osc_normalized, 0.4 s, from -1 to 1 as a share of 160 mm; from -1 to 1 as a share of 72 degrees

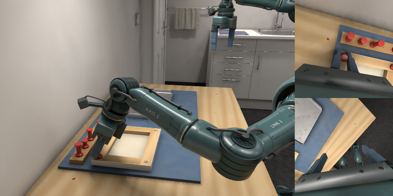R 476 -2 265, 0 0 -100, 0 -100 0, 110. L 421 662 51, 32 27 -91, 64 -77 0, 18. Base. Camera -144 966 457, 70 -61 -36, -66 -75 0

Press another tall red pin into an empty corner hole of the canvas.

[0.000, 0.000, 0.000, 0.000, 0.000, 0.000, -1.00, -0.001, 0.002, 0.003, 0.000, 0.000, 0.000, 0.38, 0.000, 0.000, 0.000]
